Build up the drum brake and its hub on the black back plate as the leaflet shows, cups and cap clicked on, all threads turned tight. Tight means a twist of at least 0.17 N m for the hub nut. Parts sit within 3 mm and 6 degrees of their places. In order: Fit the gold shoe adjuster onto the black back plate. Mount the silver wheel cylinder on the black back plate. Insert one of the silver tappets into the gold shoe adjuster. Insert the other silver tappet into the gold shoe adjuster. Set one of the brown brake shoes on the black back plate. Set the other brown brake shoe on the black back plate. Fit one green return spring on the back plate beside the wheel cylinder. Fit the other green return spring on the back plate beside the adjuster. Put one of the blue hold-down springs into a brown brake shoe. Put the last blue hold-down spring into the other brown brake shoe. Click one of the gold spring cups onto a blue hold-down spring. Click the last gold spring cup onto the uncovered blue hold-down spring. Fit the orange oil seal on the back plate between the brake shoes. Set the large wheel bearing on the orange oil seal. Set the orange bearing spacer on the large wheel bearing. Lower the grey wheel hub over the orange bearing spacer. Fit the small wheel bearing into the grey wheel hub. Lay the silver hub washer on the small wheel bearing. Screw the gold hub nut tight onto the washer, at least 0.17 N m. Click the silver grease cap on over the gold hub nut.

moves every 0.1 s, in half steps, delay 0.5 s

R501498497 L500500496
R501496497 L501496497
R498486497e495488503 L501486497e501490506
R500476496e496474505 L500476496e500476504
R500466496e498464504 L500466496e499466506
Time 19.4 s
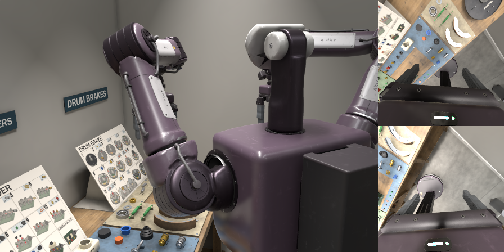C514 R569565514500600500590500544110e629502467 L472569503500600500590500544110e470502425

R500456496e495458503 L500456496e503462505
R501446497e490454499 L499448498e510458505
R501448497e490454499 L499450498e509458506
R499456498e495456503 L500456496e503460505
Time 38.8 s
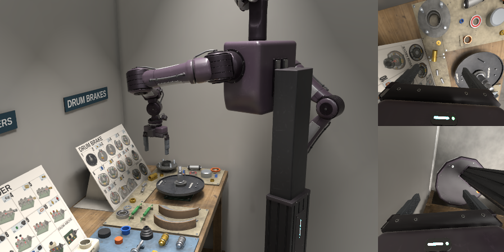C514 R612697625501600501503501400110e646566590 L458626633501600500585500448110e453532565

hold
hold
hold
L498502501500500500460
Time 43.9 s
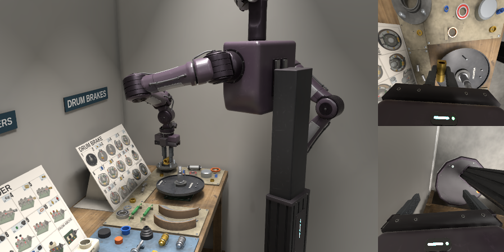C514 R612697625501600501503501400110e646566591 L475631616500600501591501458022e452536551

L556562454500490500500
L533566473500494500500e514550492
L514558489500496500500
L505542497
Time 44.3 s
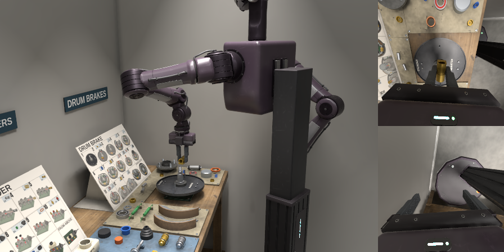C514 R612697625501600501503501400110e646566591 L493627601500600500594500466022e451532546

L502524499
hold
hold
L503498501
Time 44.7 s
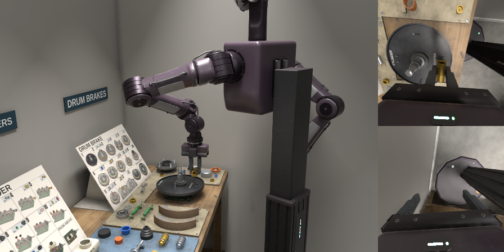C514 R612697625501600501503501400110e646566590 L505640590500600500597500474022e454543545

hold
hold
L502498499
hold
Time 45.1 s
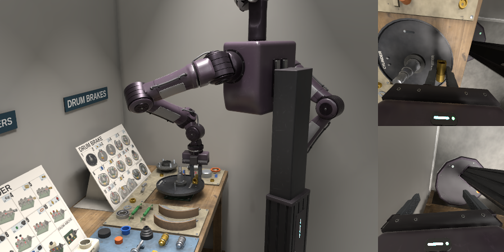C514 R612697625501600501503501400110e646566590 L505645590500600500597500474022e454545545

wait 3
L503506498
L506516499
L504518500
L502516499
L502512499
L502508499
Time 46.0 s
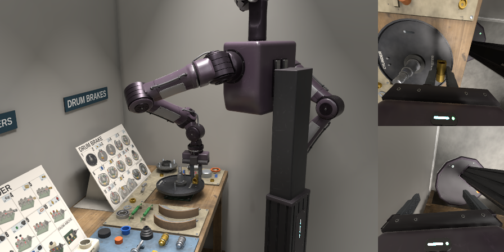C514 R612697625501600501503501400110e646566590 L505645590500600500597500474022e454545545

L503504498
hold
hold
L502502499500500500510
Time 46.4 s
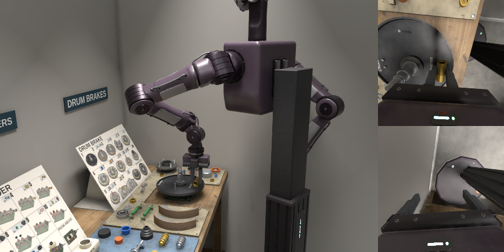C514 R612697625501600501503501400110e646566590 L505649590500600500597500474022e455547545

hold
hold
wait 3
L502498499
hold
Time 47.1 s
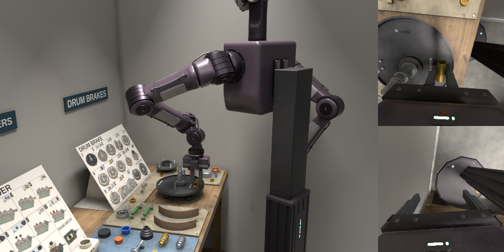C514 R612697625501600501503501400110e646566590 L505650590500600500597500474022e455547545

hold
L502478499
L501458502500500500504
L501452509500510500500
L502454522500524500508
L503468550500540500500e494482560
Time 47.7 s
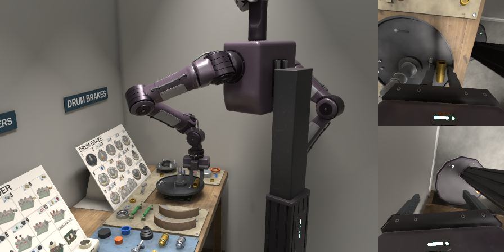C514 R612697625501600501503501400110e646566590 L505650590500600500597500474032e455547545

L500484577498548501511
L499494594498552501500
L502500602500552500500
L500504603500550500500
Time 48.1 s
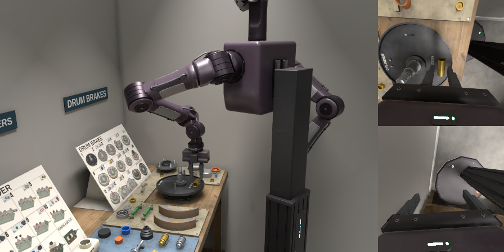C514 R612697625501600501503501400110e646566590 L505642592500600500595500469032e454544545

L500506603500548500500
L502506602502546499500
L500510603503546501500
L499514602501548502500e543490582
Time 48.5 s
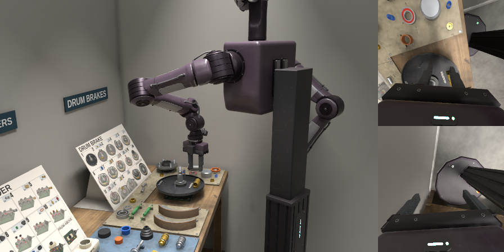C514 R612697625501600501503501400110e646566590 L505639610500600500577500436043e454542561

L500516599500550500500e549488580
L500518596502552499500
L498522585503550501500
L497526560503542501500
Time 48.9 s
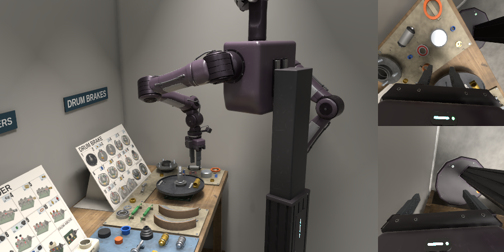C514 R612697625501600501503501400110e646566590 L505640633501600499549499413043e460542580

L498526534501532502500
L498520513501520502500
L499512503502508499500
L499506498
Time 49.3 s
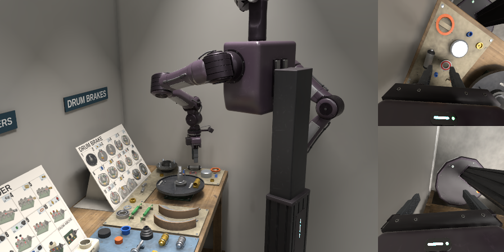C514 R612697625501600501503501400110e646566590 L505645655501600499511499401043e471540598

hold
hold
hold
hold
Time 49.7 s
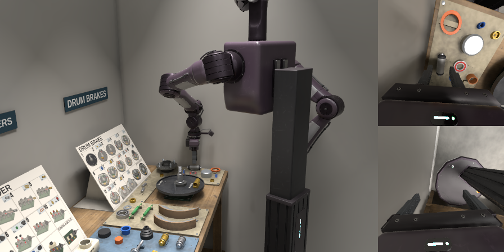C514 R612697625501600501503501400110e646566590 L505650663500600500490500400043e480542605

L500500496
L499500494
hold
hold
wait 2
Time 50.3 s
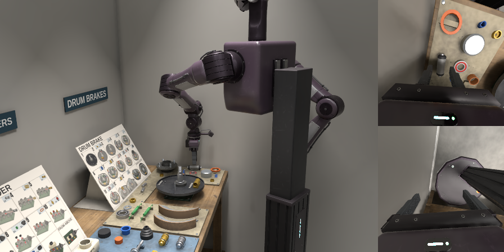C514 R612697625501600501503501400110e646566590 L505651663500600500490500400043e480542605

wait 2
L500514500501502502500
L498530501
L500534500
L499530498
L501522497
L499512498
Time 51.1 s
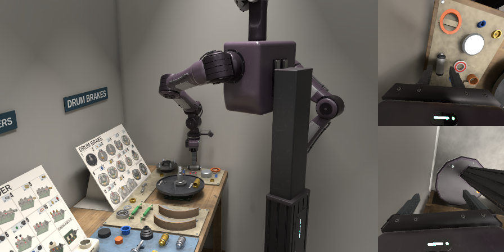C514 R612697625501600501503501400110e646566590 L505651662500600500490500400043e480542605

hold
hold
L501498497500500500471
hold
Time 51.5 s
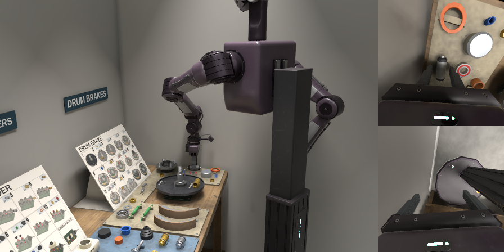C514 R612697625501600501503501400110e646566590 L504658663500600500490500401043e483546606

hold
hold
hold
hold
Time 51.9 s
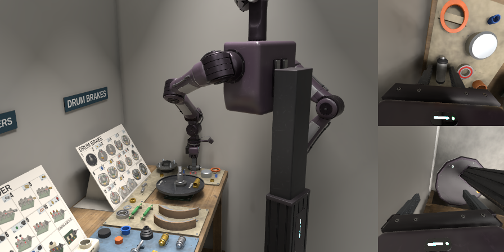C514 R612697625501600501503501400110e646566590 L504660663500600500490500401043e484548606

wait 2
L499476494500496500500
L495456489500490500500
L483446468500472500500
L470446443500454500500e434474449
L457454423500448500500e427478430
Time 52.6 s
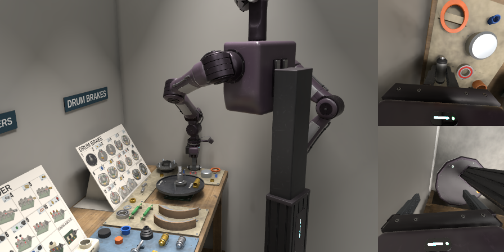C514 R612697625501600501503501400110e646566590 L504660663500600500490500401024e484548606

L452466410500448500500e430486416
L451476405500448500500e437492409
L450480406500450500500e446492404
L449484405499450498500e454488402
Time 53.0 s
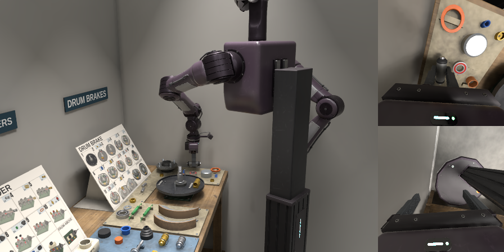C514 R612697625501600501503501400110e646566590 L503652660499600500501500400024e478544602

L450488404499450498500
L449492402500450500500
L450494404500450500500
L451498408500448500500
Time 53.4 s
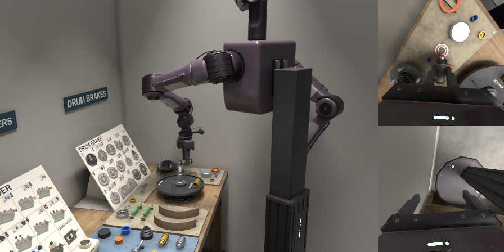C514 R612697625501600501503501400110e646566590 L492644642499600500540500408024e462540584

L456504417498448501500
L467508435498454501500
L479510459500464500500
L490512480500476500500
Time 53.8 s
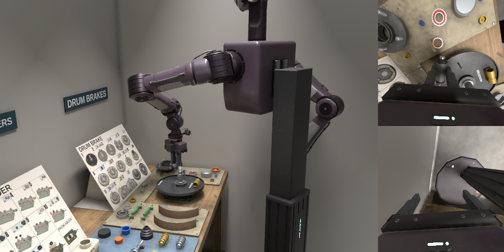C514 R612697625501600501503501400110e646566590 L479641618500600500575500434024e452538555

L499510494500488500500
L502504499
Le498492508
hold
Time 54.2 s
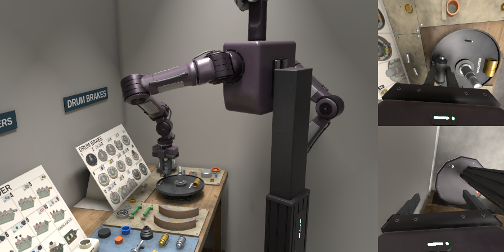C514 R612697625501600501503501400110e646566590 L471642602500600500593500463024e452537541

hold
hold
hold
hold
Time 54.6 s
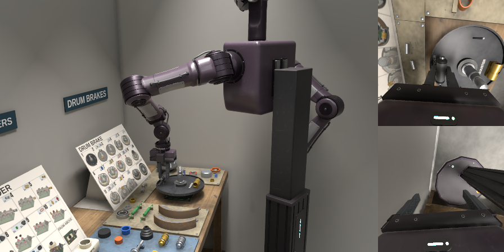C514 R612697625501600501503501400110e646566590 L469645599500600500597500474024e453538538

hold
hold
hold
L503498501
L504498502
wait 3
L504506500500498500500
L506516501498498501500
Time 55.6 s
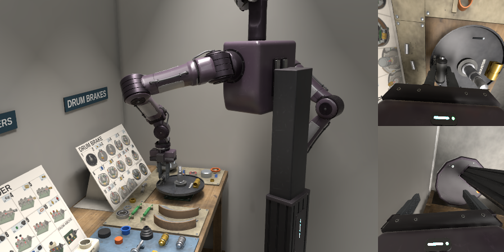C514 R612697625501600501503501400110e646566591 L469645600500600500597500474024e453536539

L503518501
L503516501
L503512501
L503508501
hold
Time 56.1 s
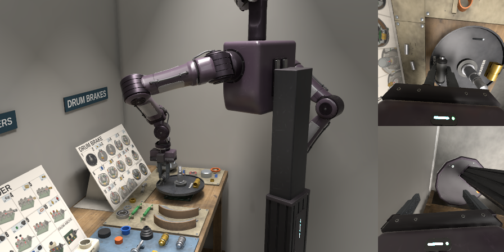C514 R612697625501600501503501400110e646566591 L469645600500600500597500475024e453537539

hold
L503502501500500500510
hold
hold
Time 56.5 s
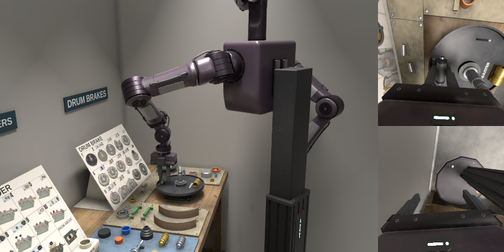C514 R612697625501600501503501400110e646566591 L469649600500600499597500475024e453539541

hold
hold
hold
hold
